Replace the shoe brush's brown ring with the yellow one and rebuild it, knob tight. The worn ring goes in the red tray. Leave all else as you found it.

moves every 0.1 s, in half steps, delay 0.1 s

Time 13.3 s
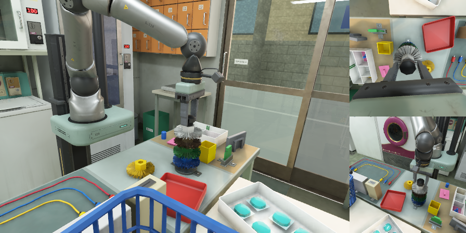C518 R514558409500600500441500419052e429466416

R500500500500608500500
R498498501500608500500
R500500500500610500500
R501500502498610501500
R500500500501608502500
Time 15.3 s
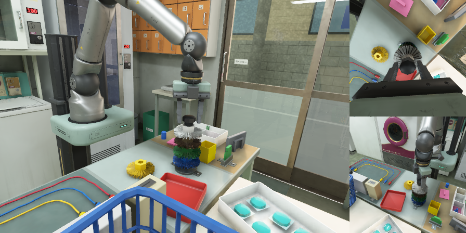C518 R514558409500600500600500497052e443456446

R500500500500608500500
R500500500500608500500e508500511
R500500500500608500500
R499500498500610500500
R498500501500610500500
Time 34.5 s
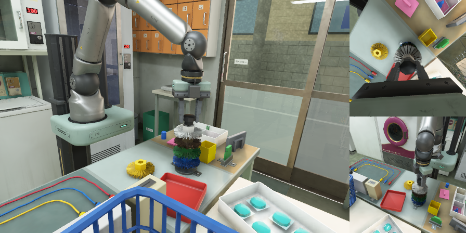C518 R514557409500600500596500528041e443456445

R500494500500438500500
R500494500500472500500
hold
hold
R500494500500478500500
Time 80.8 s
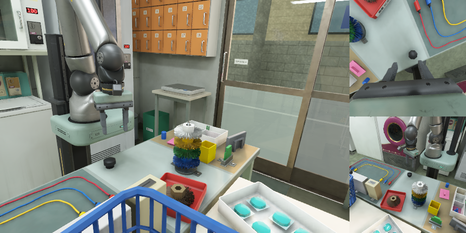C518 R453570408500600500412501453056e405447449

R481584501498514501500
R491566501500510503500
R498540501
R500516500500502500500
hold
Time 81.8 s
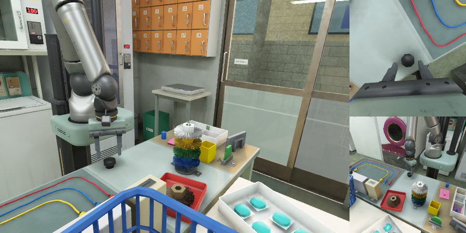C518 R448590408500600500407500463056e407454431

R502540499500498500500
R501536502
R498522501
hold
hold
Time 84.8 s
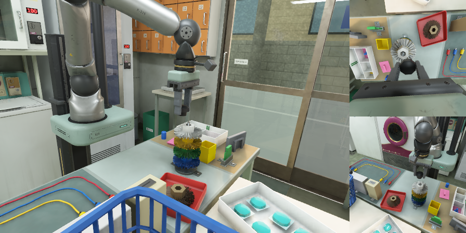C518 R510550409499600501444500417041e425460424

R518518502
hold
hold
hold
R500508500
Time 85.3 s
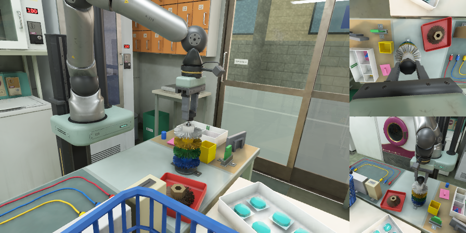C518 R514553409500600500446500416041e430463420

R500514500
R499516498
R500512500500504500500
R500508500500522500500
R500502500500548500500
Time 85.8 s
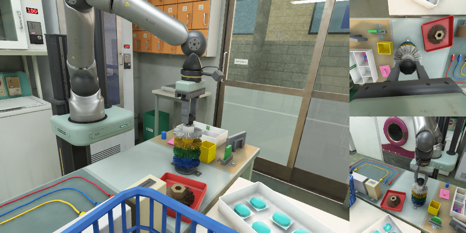C518 R514556409500600500443500418041e431464420

R500502500500576500500
R500502500500596500500
R500502500500606500500
R500502500500610500500
R500502500500608500500
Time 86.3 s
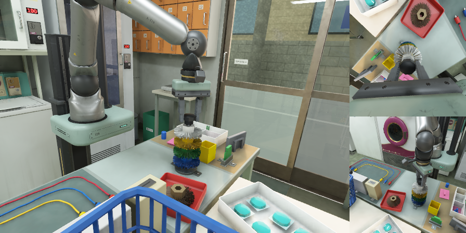C518 R514556409500600500401500485041e433461426

R500502500500606500500
R500502500500608500500
R500502500500608500500e511494519
R500502500500608500500
R500502500500608500500
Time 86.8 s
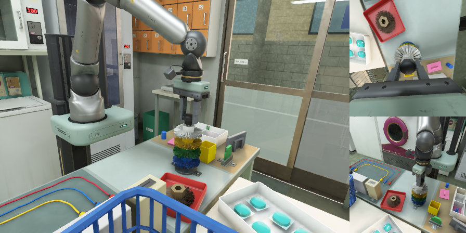C518 R514557409500600500436500577041e436458434

R500502500500606500500
R502502499500606500500
R502502499501608502500
R502502499500608500500
R502502499500608500500
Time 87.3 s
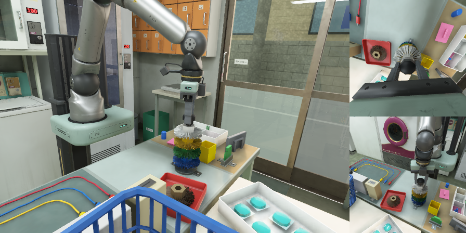C518 R514557409500600500532500595041e440456440

R502502499500606500500
R502502499500608500500
R502502499500608500500
R500502497500608500500
R500502497500606500500
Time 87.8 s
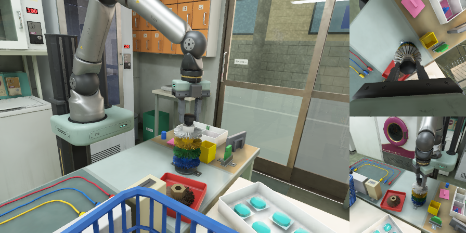C518 R514557409500600500598500522041e443456446

R499502498500608500500
R500502500500608500500
R500502500500606500500e507502510
R499502498500606500500
R499502498500608500500
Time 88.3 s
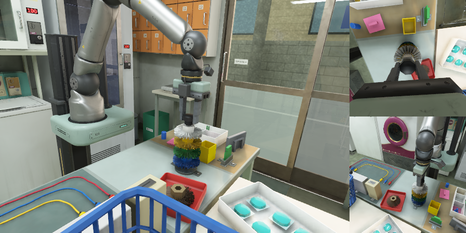C518 R514557409500600500570500429041e445456450

R499500498500608500500
R500500500500608500500
R500500500500604500500
R499500498500586500500
R499500498500562500500
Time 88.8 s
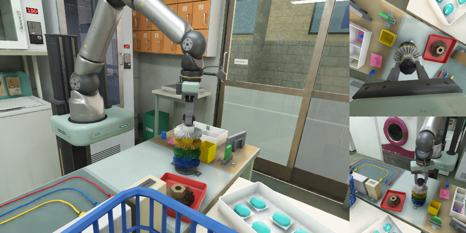C518 R514557409500600500479500402041e448456455

R499500498500534500500
hold
hold
R500500500500500500511
hold
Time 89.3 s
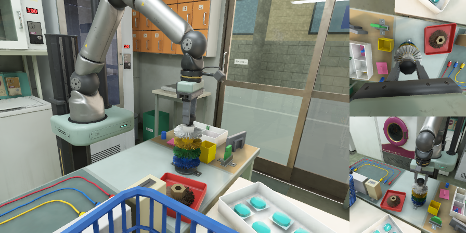C518 R514557409500600500458500409041e449456456

hold
hold
R500500500500494500500
R500500500500472500500
R500500500500448500500
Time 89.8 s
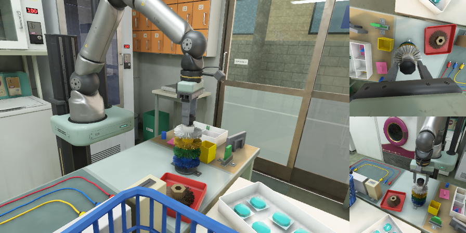C518 R514557409500600500462500407052e449456456

R500500500500420500500
R500500500500400500500
R500500500502394499500
R500500500500392500500
R500500500500390500500
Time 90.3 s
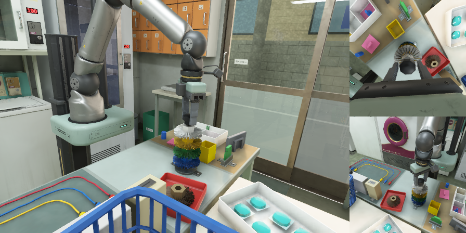C518 R514557409500600500544500410052e447456453

R500500500500390500500
R500500500500390500500
R500500500500392500500
R500500500500392500500
R500500500501392502500e487502475
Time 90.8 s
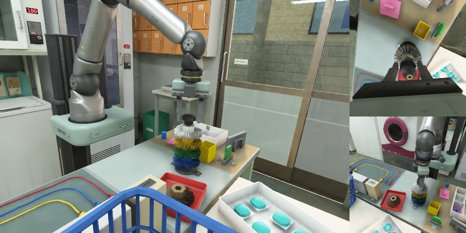C518 R514557409500600500600500492052e444456448

R500500500501390502500
R500500497500390500500
R500500500500392500500
R500500500500392500500
R500500500502390499500
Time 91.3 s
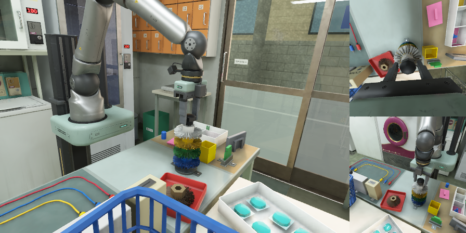C518 R514557409500600500557500582052e441456442

R500500500502390499500
R500500500500390500500
R500500500500392500500
R500500500500392500500
R500500500500392500500
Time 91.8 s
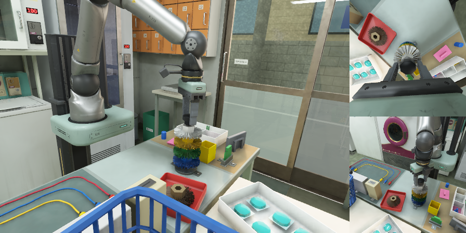C518 R514557409500600500459500591052e438457437

R500500500500390500500e486508471
R500500500500390500500
R500500500500392500500
R500500500500392500500
R500500500500390500500
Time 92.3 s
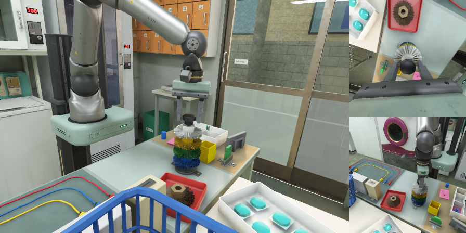C518 R514557409500600500401499510052e435459430

R500500500502390499500
R500500500502392499500
R500500500500394500500
R500500500500410500500e487518468
R500500500500434500500
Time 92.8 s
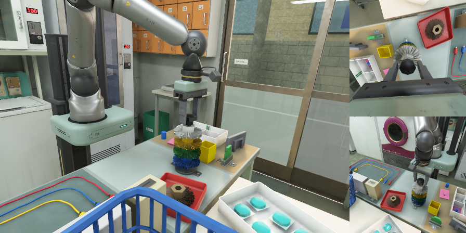C518 R514556409500600500439500421052e431463421

R500502500500464500500
hold
R500500500
hold
R500500500502500499460
R500500500502500499460
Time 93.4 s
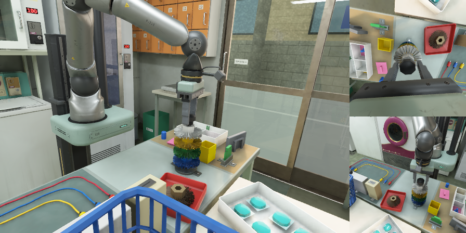C518 R514557409500600500458500409052e430465418

R500500500500500500460
R499500498500500500490
R499500498500504500490
R499500498500526500490
R500500500500554500500
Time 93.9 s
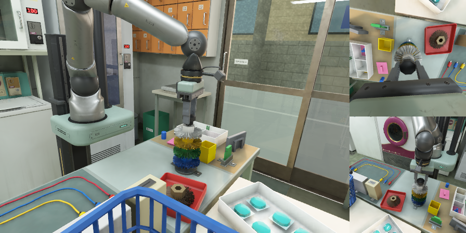C518 R514557409500600500458500409041e430465418

R500500500498580501500
R500500500498600501500
R500500500500608500500
R500500500500608500500
R500500500498608501500
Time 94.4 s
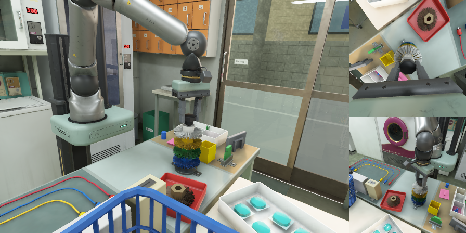C518 R514557409500600500406501465041e433461425

R500500500500610500500
R500500500500610500500
R500500500501610502500
R500500500501608502500
R500500500501610502500
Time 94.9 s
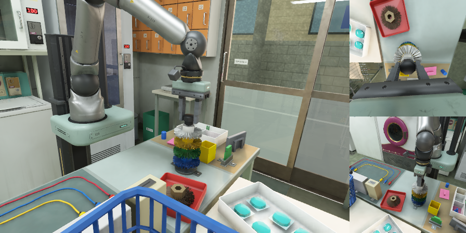C518 R514557409501600500422500563041e436458434

R502500499501610502500
R502500499501608502500e511498515
R502500499501608502500
R502500499500610500500
R502500499500610500500
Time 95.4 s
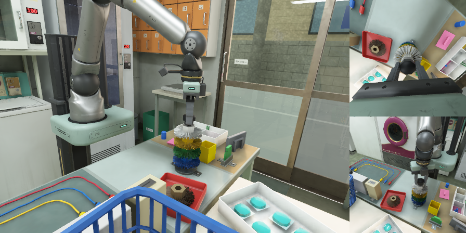C518 R514557409500600500514500599041e440456440

R502500499500610500500
R502500499500610500500
R500500497500610500500
R500500497500608500500
R500500497500610500500
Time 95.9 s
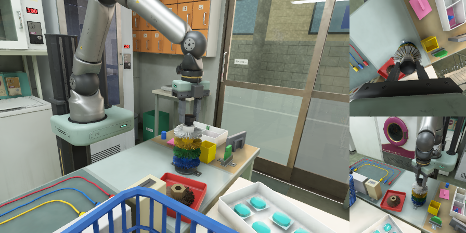C518 R514557409500600500593500538041e443456445

R500500497500610500500
R500500497500608500500
R500500497500610500500
R500500497500610500500
R499500498500608500500e505500511
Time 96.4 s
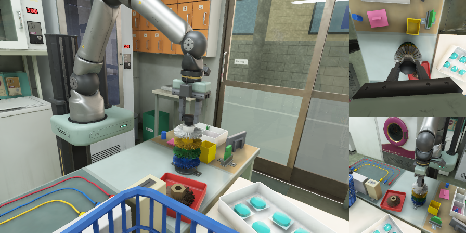C518 R514557409500600500579500439041e446456450

R499500498500610500500
R499500498500610500500
R499500498500606500500
R499500498500588500500
R499500498500566500500
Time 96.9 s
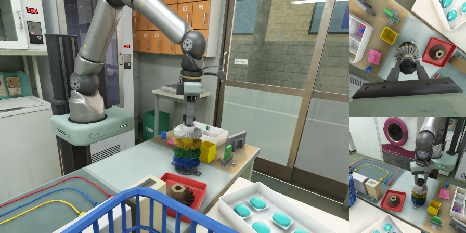C518 R514557409500600500489500401041e448456455

R499500498500538500500
hold
hold
R499500498500500500511
hold
